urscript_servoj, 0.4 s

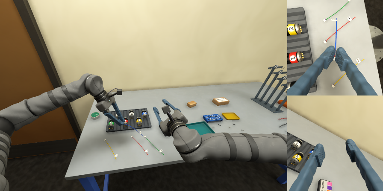R joints 85 26 -100 124 18 -80 81, 574 81 246, 85 50 -14, 47 -64 60, 45. L joints 67 66 -61 105 -105 97 -76, 504 275 148, 5 -48 -88, -99 -12 1, 2. Camera 106 26 599, 81 25 -53, 30 -96 0
servoj([1.4863, 0.4508, -1.7508, 2.1560, 0.3056, -1.3978, 1.4053]) # right
rq_move(162) # right
servoj([1.1752, 1.1441, -1.0656, 1.8315, -1.8353, 1.6853, -1.3183]) # left
rq_move(251) # left

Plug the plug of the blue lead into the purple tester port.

servoj([1.4849, 0.4450, -1.7507, 2.1433, 0.3016, -1.3895, 1.4033]) # right
servoj([1.2673, 1.0796, -1.0180, 1.9507, -1.9772, 1.7101, -0.7978]) # left
rq_move(255) # left
